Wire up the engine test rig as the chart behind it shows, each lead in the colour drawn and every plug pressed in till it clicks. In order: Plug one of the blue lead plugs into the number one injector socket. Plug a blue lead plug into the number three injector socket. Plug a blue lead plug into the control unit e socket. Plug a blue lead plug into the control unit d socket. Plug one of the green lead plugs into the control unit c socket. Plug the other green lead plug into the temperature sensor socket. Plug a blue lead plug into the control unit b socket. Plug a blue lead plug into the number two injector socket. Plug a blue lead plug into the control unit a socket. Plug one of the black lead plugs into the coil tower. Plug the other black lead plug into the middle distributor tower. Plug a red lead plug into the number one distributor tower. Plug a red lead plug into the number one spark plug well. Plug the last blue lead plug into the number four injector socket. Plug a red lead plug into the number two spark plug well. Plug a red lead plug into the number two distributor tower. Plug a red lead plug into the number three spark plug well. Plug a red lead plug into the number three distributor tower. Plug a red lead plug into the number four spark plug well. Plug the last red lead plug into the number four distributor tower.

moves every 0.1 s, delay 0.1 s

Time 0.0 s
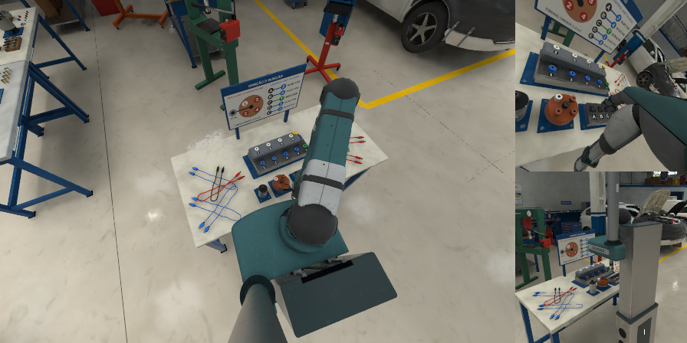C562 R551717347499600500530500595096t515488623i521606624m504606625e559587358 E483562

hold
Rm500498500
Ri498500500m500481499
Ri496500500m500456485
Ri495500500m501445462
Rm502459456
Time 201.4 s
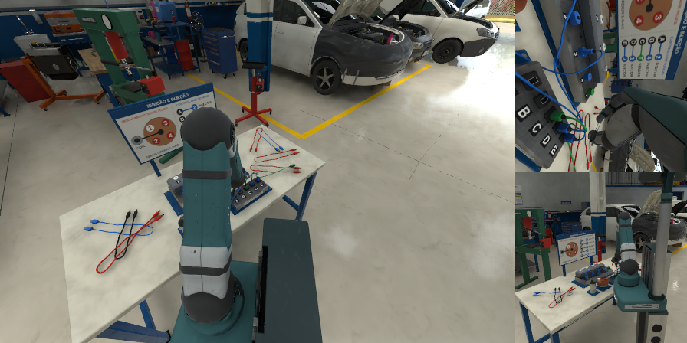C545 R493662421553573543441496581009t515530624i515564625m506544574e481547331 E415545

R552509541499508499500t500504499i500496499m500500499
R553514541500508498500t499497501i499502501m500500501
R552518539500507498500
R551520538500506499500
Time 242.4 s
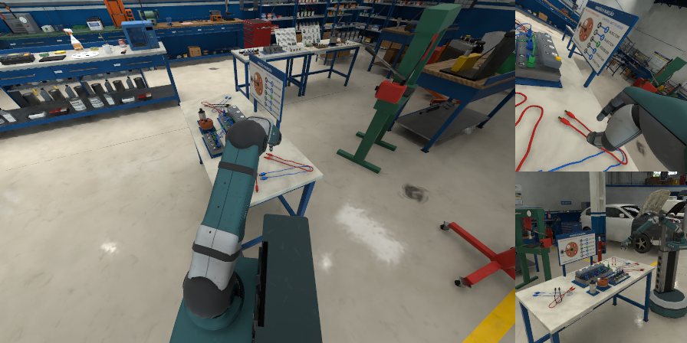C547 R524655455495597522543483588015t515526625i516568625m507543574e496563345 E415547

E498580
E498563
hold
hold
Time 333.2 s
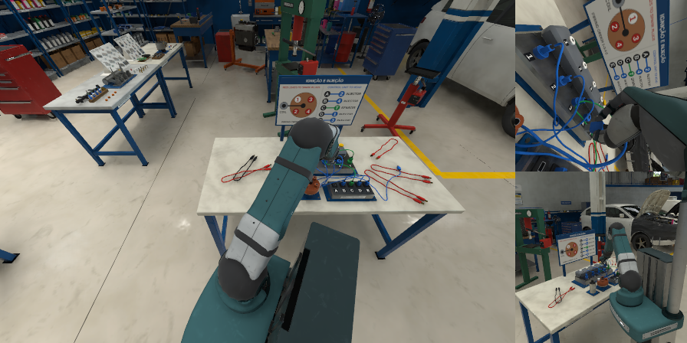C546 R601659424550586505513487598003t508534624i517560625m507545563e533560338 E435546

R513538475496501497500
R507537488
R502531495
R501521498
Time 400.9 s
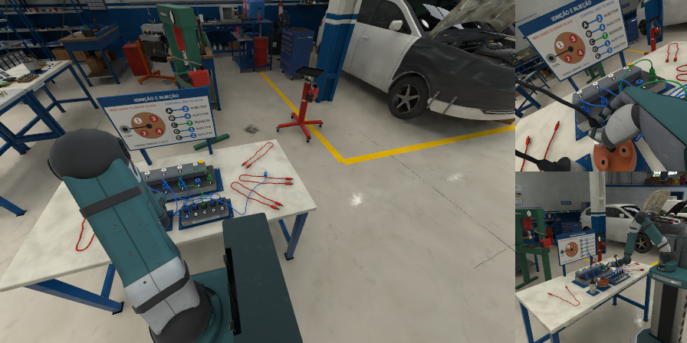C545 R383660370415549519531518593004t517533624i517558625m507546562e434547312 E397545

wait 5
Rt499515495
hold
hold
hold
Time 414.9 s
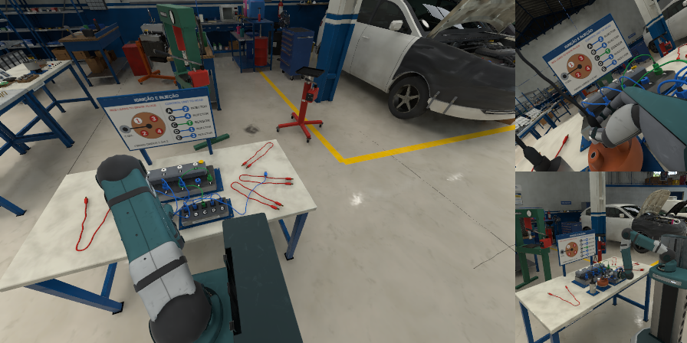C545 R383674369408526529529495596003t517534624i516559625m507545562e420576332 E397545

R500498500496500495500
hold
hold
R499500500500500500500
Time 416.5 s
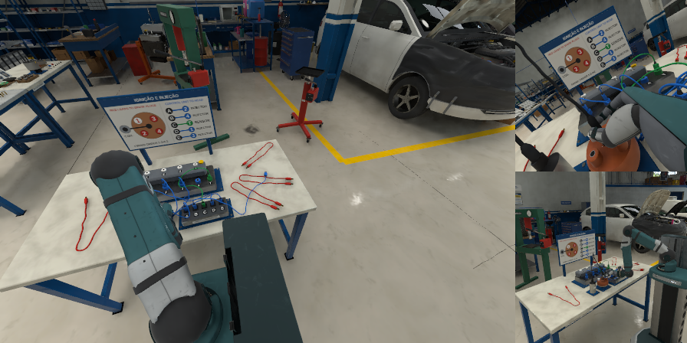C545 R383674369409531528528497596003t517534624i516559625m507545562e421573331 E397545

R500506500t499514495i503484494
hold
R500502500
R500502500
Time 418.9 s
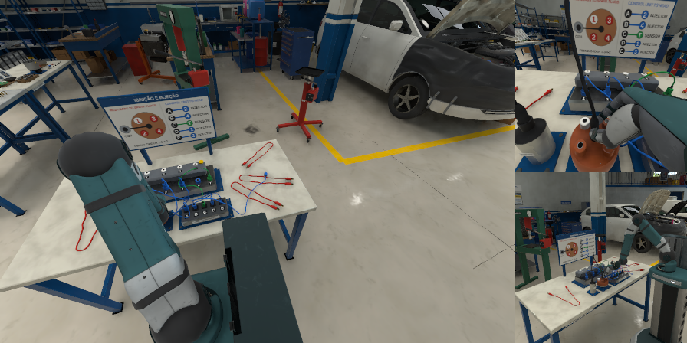C545 R383675370440580504507500600003t515534624i516559625m507545562e431551316 E397545

R500500500t503529487i505471486
R500502500m500501500
R501504499t503526489i505473487
R501506499t503521492i504478490
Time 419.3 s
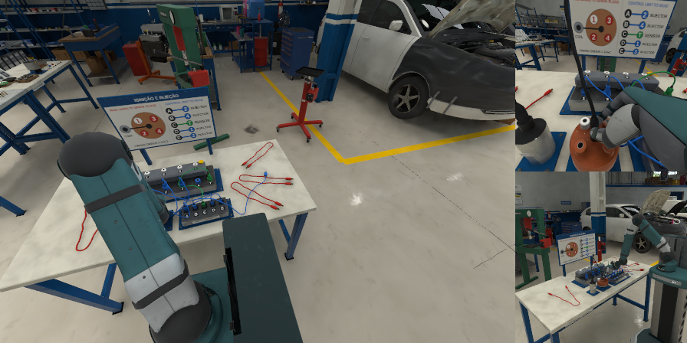C545 R383675370440580504507500600001t515535623i517558625m507545563e431552317 E397545

R501507499t503524490i504475488m500500499
R500509499t503527488i505472486
R500510499t503528487i506471485
R500511499
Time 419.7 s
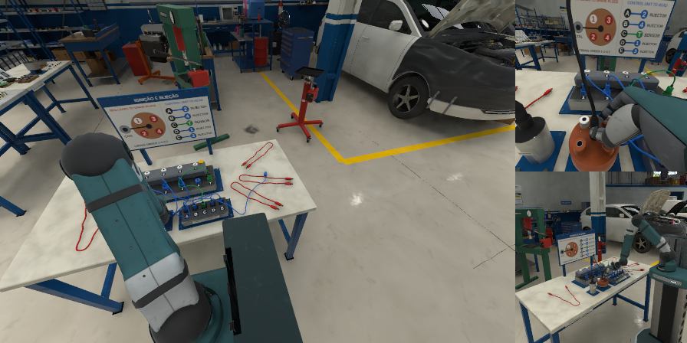C545 R383677370439579505507499600001t516535623i516558625m507545562e430553318 E397545

R500511499
R500509499
hold
R500508499
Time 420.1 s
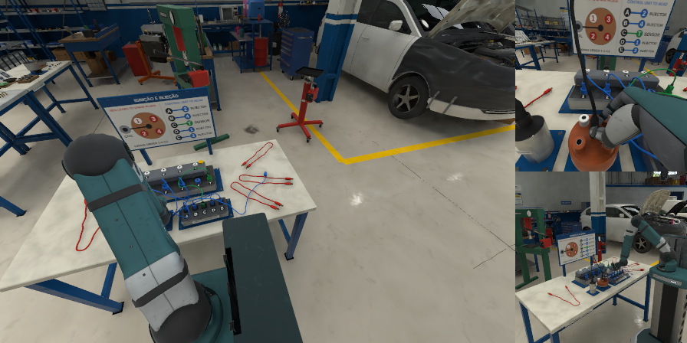C545 R383677370439579505507499600001t517535623i516558625m507545562e429554319 E397545

hold
hold
R499504499t501521492i504477490
R499501500500500500500t500507498i501492498
R499501500t500499500i499501500
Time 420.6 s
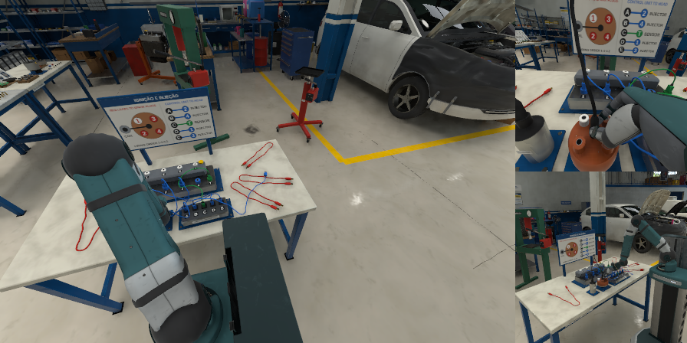C545 R383677370439579505507499600002t516535623i517558625m507545562e430553318 E397545

Rt500497500i499503500
Rt500496500i499504500
R499500500
R501497500
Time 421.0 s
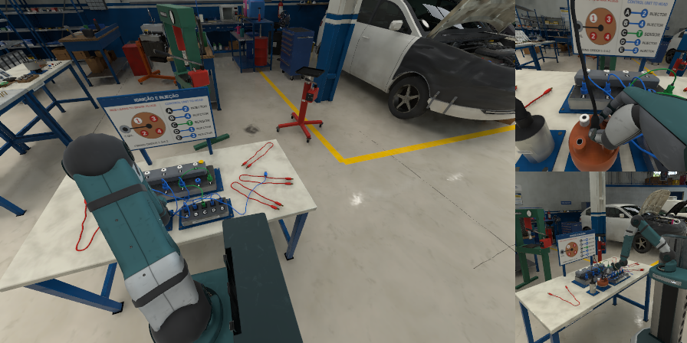C545 R383678370439579505507499600008t516531623i515563626m507545562e430554318 E397545

R503492500500501500500i500502500m500499505
R507480500t499499501m500499504
R510467499500502500500t499498501m500499508
R510459498m499500505
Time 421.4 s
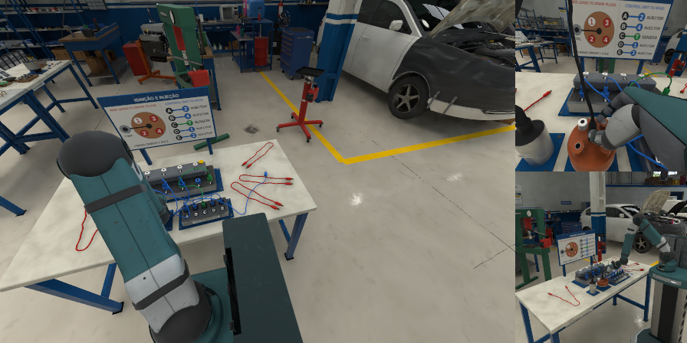C545 R385672370439579506508499600010t516530624i515565626m507544566e432551315 E397545

R508460499500501500500m499500504
R504475500m500500502
R501491500m500500502
Rm500500502
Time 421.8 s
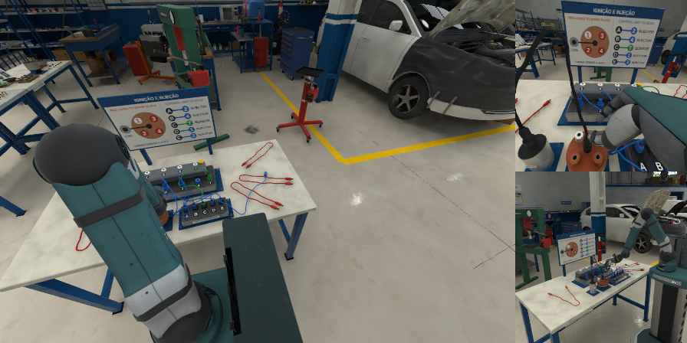C545 R388659370439579507510499600011t515528624i515565626m506544571e440541305 E397545

Rm500500502
R500496500t500499500i500502500m500500502
R500476501
R502454505500501500500
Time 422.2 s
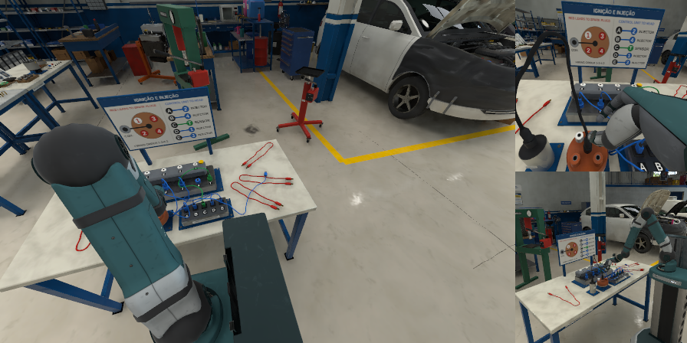C545 R388658369440579507510499600012t515528624i515566626m506544574e441540304 E397545

R507446514500504501500t500499500
R512452526500507503500
R517468540501510504500
R522481550501512504500
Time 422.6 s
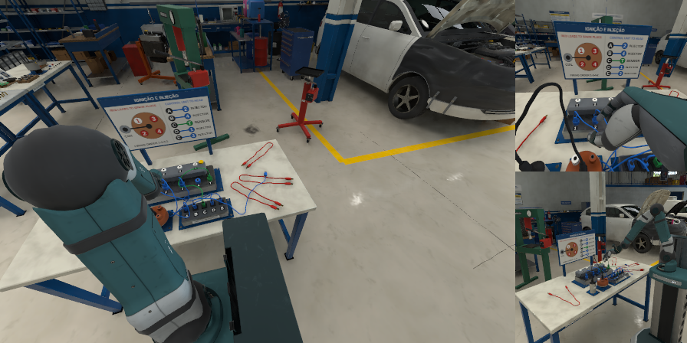C545 R391638377438578511517499599013t515527624i515567626m506544574e450534292 E397545

R525490554501512504500
R526492556502512504500
R527494556502512504500
R527494556502512505500
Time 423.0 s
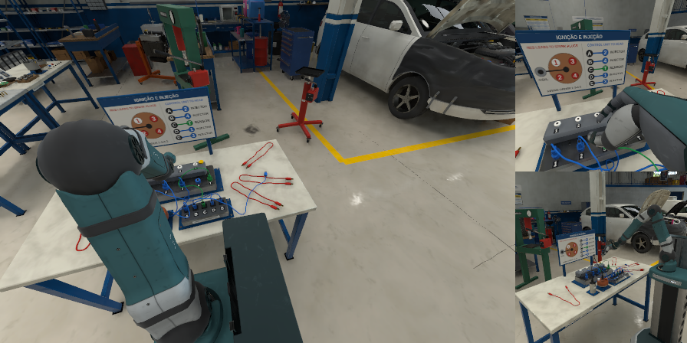C545 R400633399436574523533499594013t515527624i515567626m506544574e451536298 E397545

R527494556502511505500
R526494552503510504500
R518497534
R509499514501503501500
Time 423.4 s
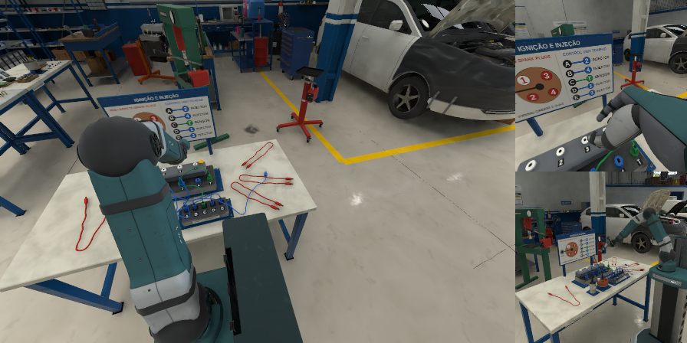C545 R410630420436569533546499589013t515527624i515567626m506544574e451540309 E397545

hold
R502501500
hold
hold
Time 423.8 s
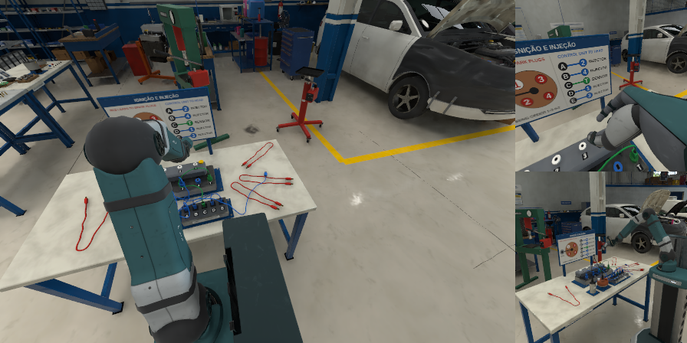C545 R411630422436569535547499588013t515527624i515567626m506544574e452542311 E397545

hold
R501501500
hold
hold
hold
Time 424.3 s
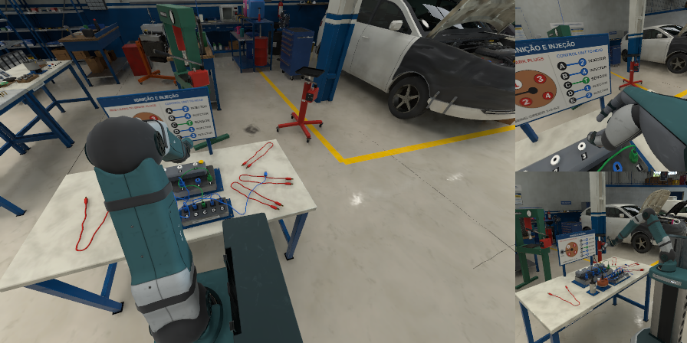C545 R411631422436569535547499588013t515527624i515567626m506544574e452542311 E397545

B500500501
B504500502
B511500503
R499500500 B519500505
B527500508
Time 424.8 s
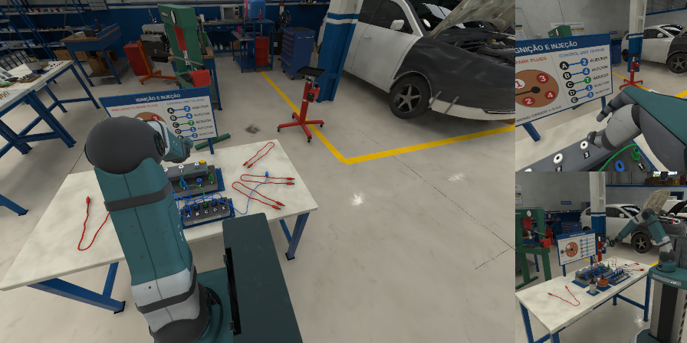C545 R411630422436569535547499588013t515527624i515567626m506544574e452542311 E397545

B535500511
B542501513
B549501515
B555501515
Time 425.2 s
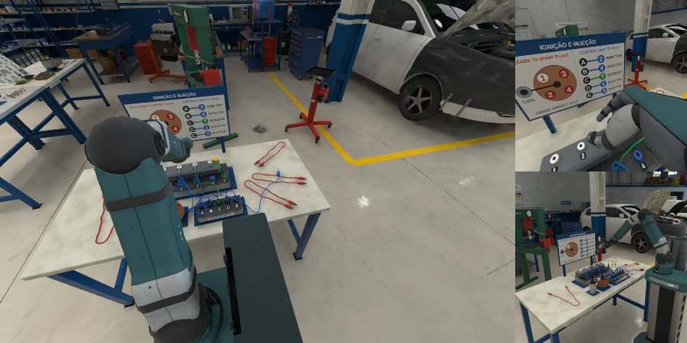C545 R411630422436569535547499588013t515527624i515567626m506544574e451542311 E397545

B560501515
B565501517
B569501519
B572501520
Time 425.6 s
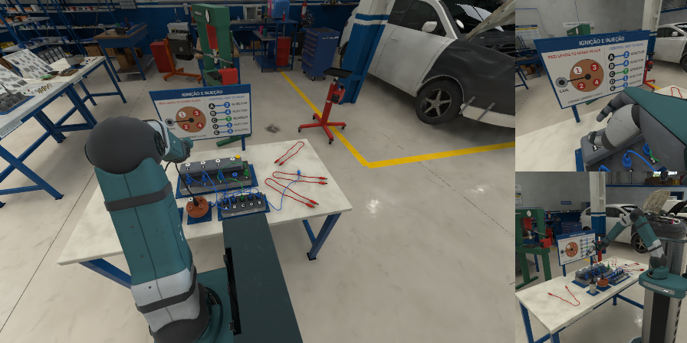C545 R411631422436569535547499588013t515527624i515567626m506544574e455542312 E397545

B575502521
B576502521
B576501520
B575501519
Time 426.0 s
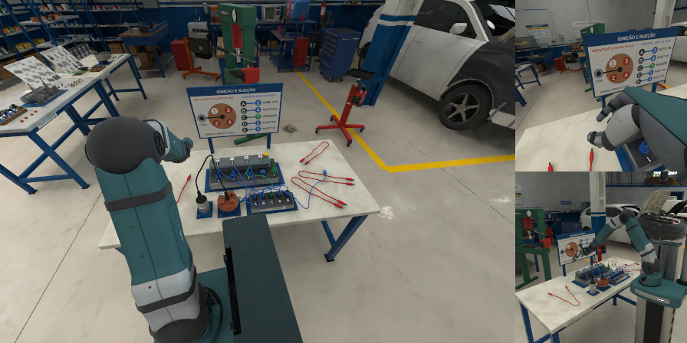C545 R411631422436569535547499588013t515527624i515567626m506544574e456542312 E397545

B574501521
B571502521
B569501519
B565501517
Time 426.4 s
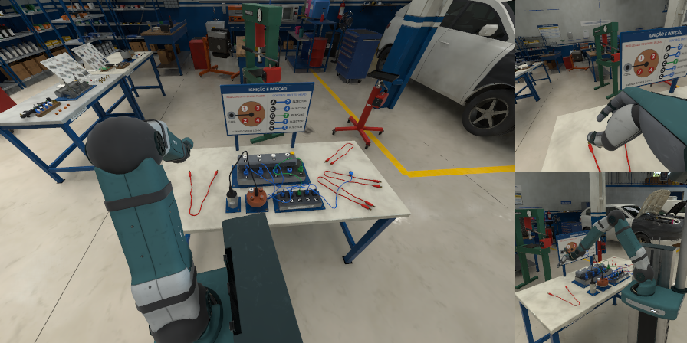C545 R411631422436569535547499588013t515527624i515567626m506544574e452542311 E397545

B560501515
B554501516
B547501512
B541501511
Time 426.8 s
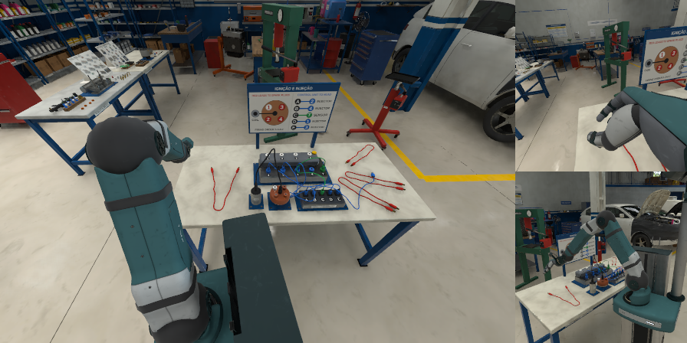C545 R411631422436569535547499588013t515527624i515567626m506544574e452542312 E397545

B534500508
B527500506
B518500505
B509500504
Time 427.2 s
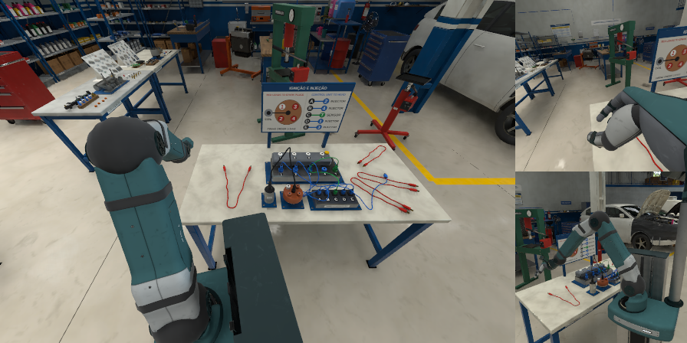C545 R412631422436569535547499588013t515527624i515567626m506544574e453542312 E397545

B504500500
B506500494
B513500487
B521500479
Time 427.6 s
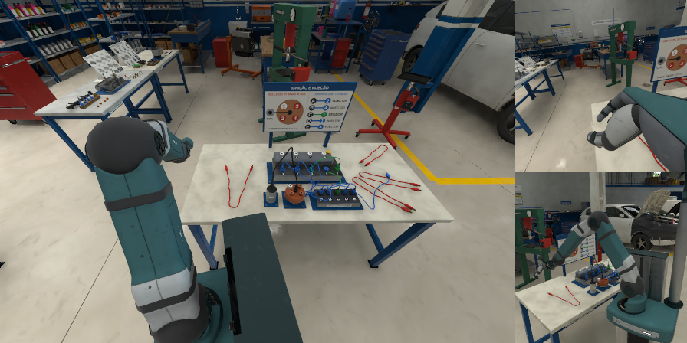C545 R411630422436569535547499588013t515527624i515567626m506544574e451542311 E397545

R499500500 B528500471
B535499464
B541499457
R500500500 B547498452
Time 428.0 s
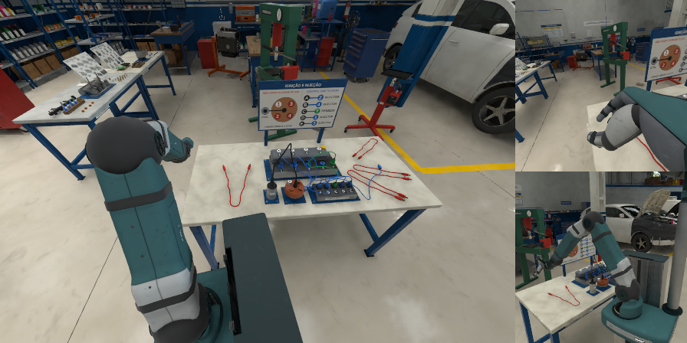C545 R411630422436569535547499588013t515527624i515567626m506544574e453542311 E397545

B553497446
B559497441
B563497438
B567496434
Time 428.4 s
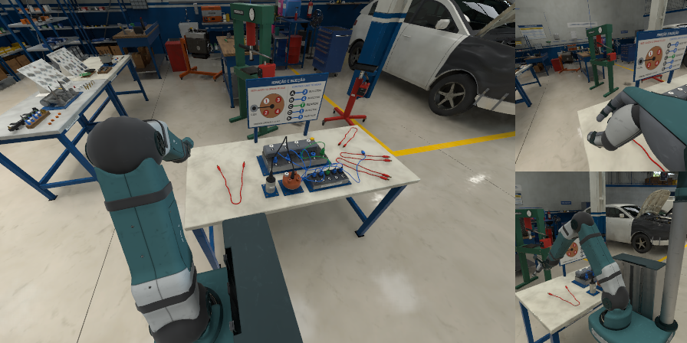C545 R411630422436569535547499588013t515527624i515567626m506544574e452542312 E397545

R501500501 B570495429
B573495427
R500500501500500500500 B575495426
B576495425
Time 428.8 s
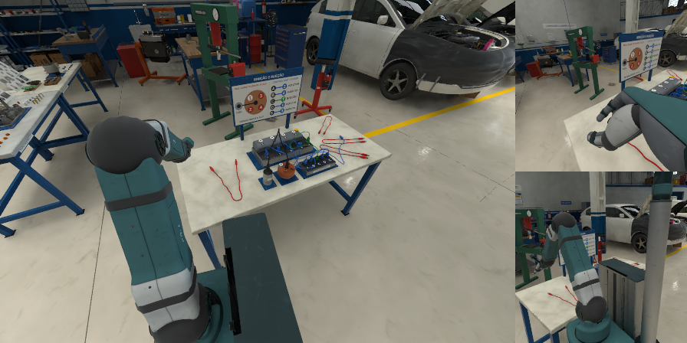C545 R412630423436569535547499588013t515527624i515567626m506544574e452542312 E397545

B577494424
B577494423
B576494425
R500501500 B574495428
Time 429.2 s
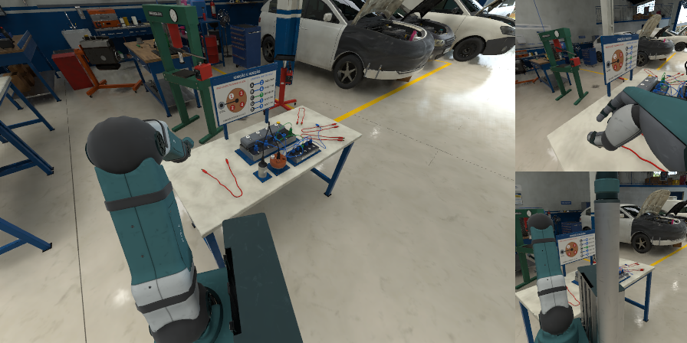C545 R412630423436569535547499588013t515527624i515567626m506544574e455542312 E397545

B573495429
B570495432
B566496435
B562496440
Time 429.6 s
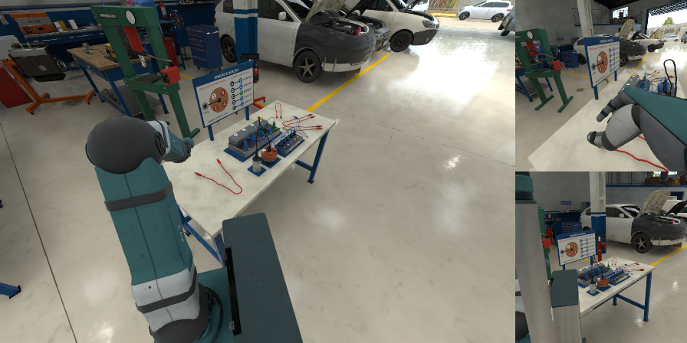C545 R412630423436569535547499588013t515527624i515567626m506544574e455542312 E397545

B557496444
B552497448
R500500500 B546497456
B539498462
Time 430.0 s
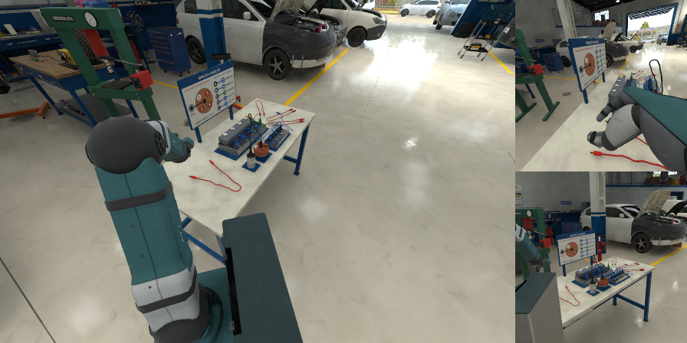C545 R412631422436569535547499588013t515527624i515567626m506544574e452542312 E397545

B533498469
R500499500 B526499476
B519499482
R499500500 B511499489
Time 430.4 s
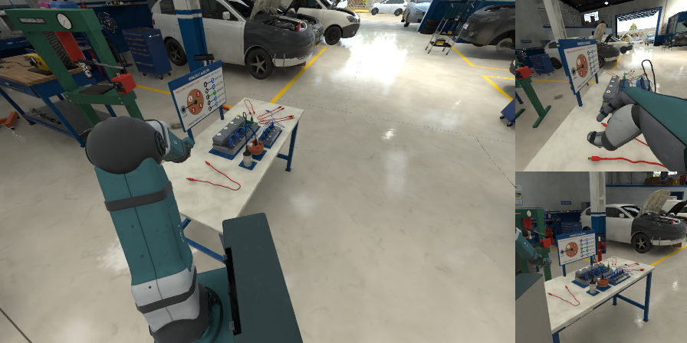C545 R412630422436569535547499588013t515527624i515567626m506544574e453542312 E397545

hold
hold
hold
hold
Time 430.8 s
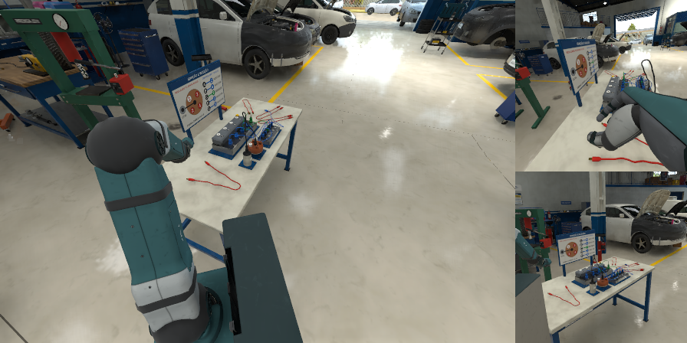C545 R411630422436569535547499588013t515527624i515567626m506544574e452542311 E397545

hold
hold
hold
hold
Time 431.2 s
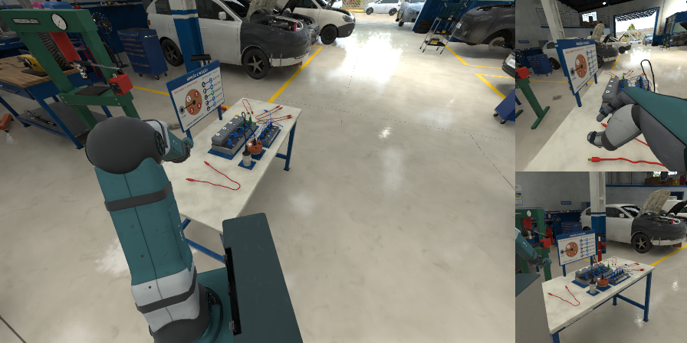C545 R411630422436569535547499588013t515527624i515567626m506544574e452542311 E397545

R501503502 B500500500
R506521514501502501500
R513540527501504502500
R516552534501506503500
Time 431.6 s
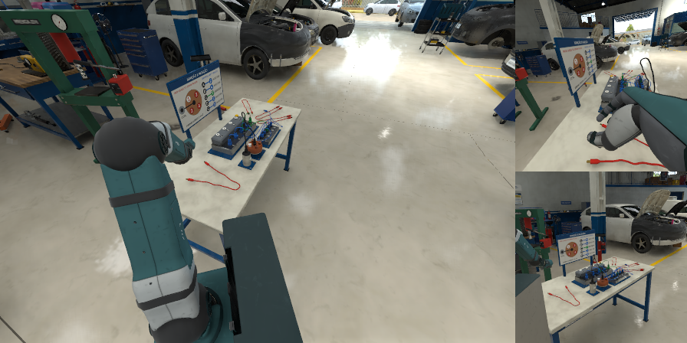C545 R413638428436568537549499587013t515527624i515567626m506544574e451546319 E397545

R518553535501506503500
R518553534502506503500
R519553535502505502500
R519554535502505502500
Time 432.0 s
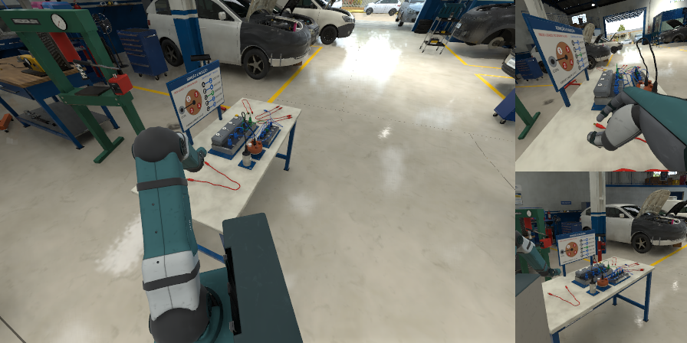C545 R420660442437565543556500583013t515527624i515567626m506544574e450563336 E397545

R519553535502505503500
R519551533502505503500
R518548532502505502500
R516540527502504502500
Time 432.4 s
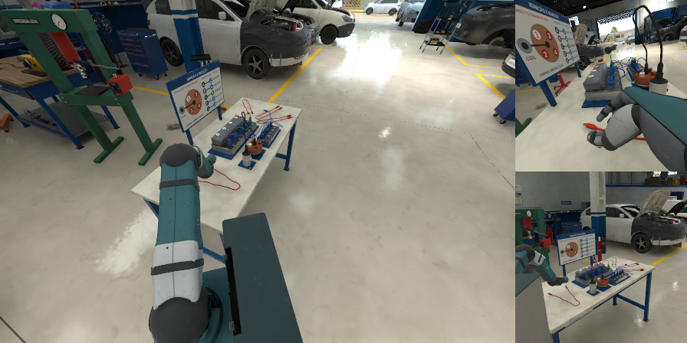C545 R426681456438562548561500579013t515527624i515567626m506544574e452585348 E397545

R513531521502503502500
R510523516
R508517512501502501500
R506510507
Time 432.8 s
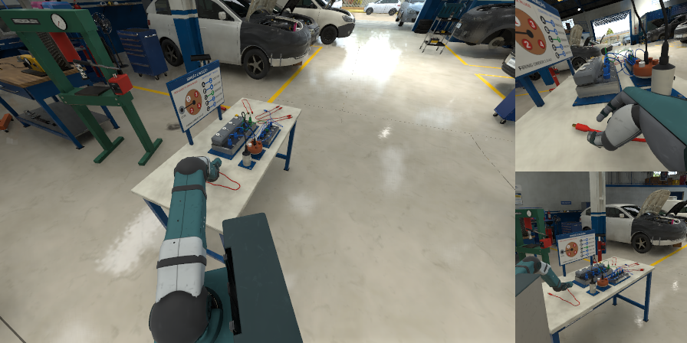C545 R430691462438560551563500577013t515527624i515567626m506544574e453597352 E397545

hold
hold
hold
hold
hold
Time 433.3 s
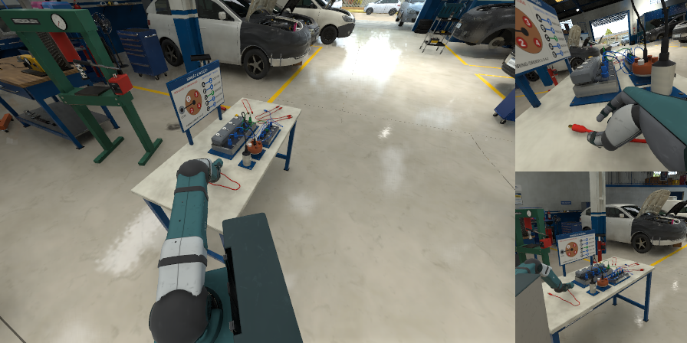C545 R431692464438560551564500577013t515527624i515567626m506544574e454600353 E397545

R500499500
R499498500
hold
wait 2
R489503514499498499500
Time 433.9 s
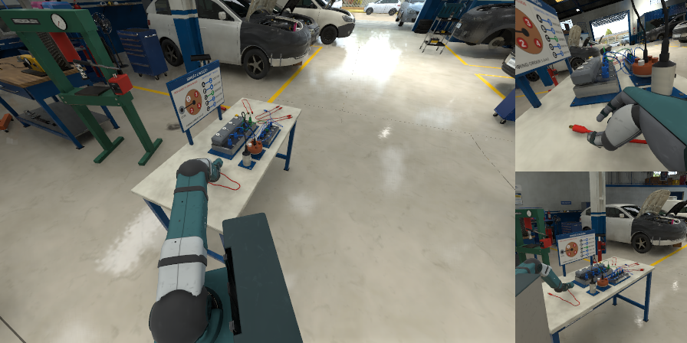C545 R431692464438560551564500577013t515527624i515567626m506544574e454600353 E397545

R478506528499497498500
R476509530499496498500
R483510523
R490511513500499499500
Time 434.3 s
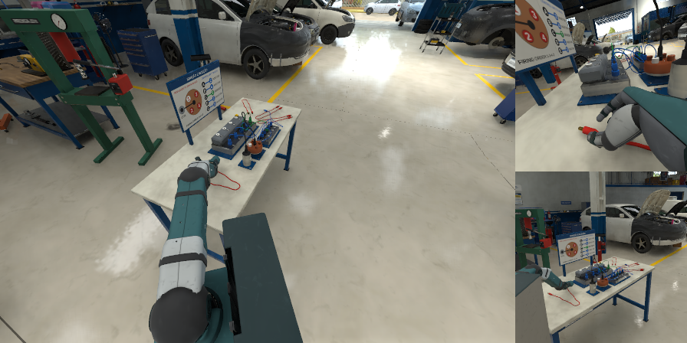C545 R423695473438562548561500579013t515527624i515567626m506544574e451614353 E397545

R495513506500499500500
R498512502
R500509501500500500500
R500505500
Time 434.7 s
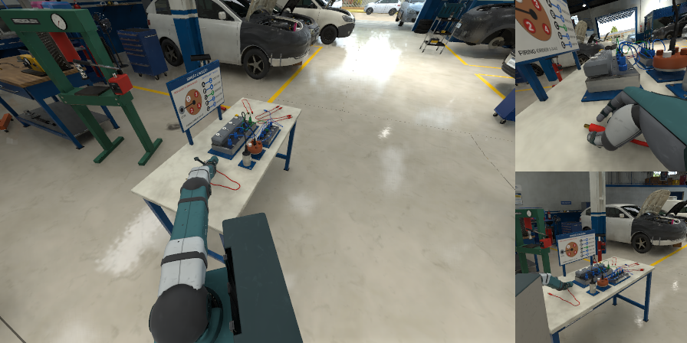C545 R421700475437562547560500580013t515527624i515567626m506544574e450622353 E397545

R500502500
hold
hold
Rt500505500i500494500
hold
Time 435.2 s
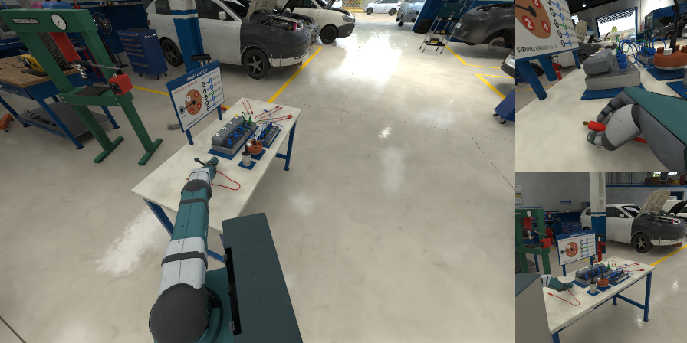C545 R421701476437562547560500580013t515527624i515566626m506544574e450623353 E397545

Rt500505500i500494500
Rt500505500i501494500
Ri501494500
Rt500502499i501496499
